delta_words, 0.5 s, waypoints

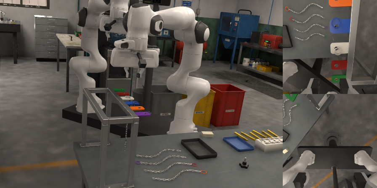R -105 194 1533, 0 100 0, -89 0 46, 80. L -5 294 1230, 0 100 -1, -95 -1 -32, 32. Camera 667, 3 29 96, 100 -9 0

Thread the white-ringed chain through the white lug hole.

R right 0 L right 2 up 4 away 3 tipaway 0
